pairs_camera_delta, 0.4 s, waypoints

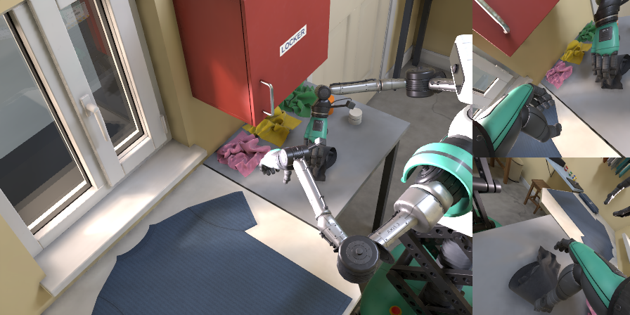R 305 -20 1815, 9 67 74, -29 73 -62, 96, tips 15 -13 121, 21 114 117, 4 119 115, -12 123 111, -29 119 91. L 140 55 1570, 10 67 74, 50 61 -62, 40, tips 15 -20 124, 21 -74 125, 4 -75 125, -13 -75 122, -28 -77 109. Base. Camera 2169, -9 -67 -73

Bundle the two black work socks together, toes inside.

R: position x=+3 y=+24 z=+26 rotation rx=-0.1 ry=-0.1 rz=+0.0 thumb thumb_x=+0 thumb_y=-16 thumb_z=-7 index index_x=+0 index_y=+8 index_z=-3 middle middle_x=+0 middle_y=+3 middle_z=-1 ring ring_x=+0 ring_y=+0 ring_z=+0 little little_x=-1 little_y=+1 little_z=-1 | L: position x=+0 y=+0 z=+0 grip=+1 thumb thumb_x=+0 thumb_y=+0 thumb_z=+0 index index_x=+0 index_y=+0 index_z=+0 middle middle_x=+0 middle_y=+0 middle_z=+0 ring ring_x=+0 ring_y=+0 ring_z=+0 little little_x=+1 little_y=+0 little_z=+0
